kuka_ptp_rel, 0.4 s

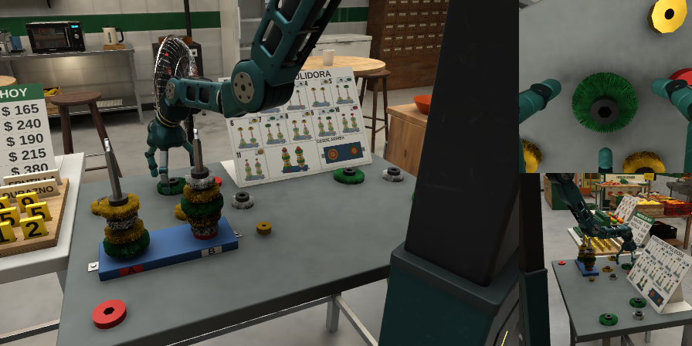R joints -1 26 60 14 -48 158, 588 33 35, -1 0 -100, -95 -30 0, 112, tips 0 -63 152, 56 32 153, -56 33 153. Torso joints 834. Base. Camera -216 447 452, 67 -61 -42, -67 -74 -2

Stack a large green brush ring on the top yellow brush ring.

PTP_REL {A1 -0.23, A2 0.82, A3 -4.92, A4 -0.18, A5 4.23, A6 0.57}
GRIP(81.8)
SET_thumb({thumb_x 0.0, thumb_y 4.5, thumb_z 0.0})
SET_index({index_x -12.7, index_y -7.3, index_z 0.0})
SET_middle({middle_x 12.5, middle_y -7.5, middle_z 0.0})
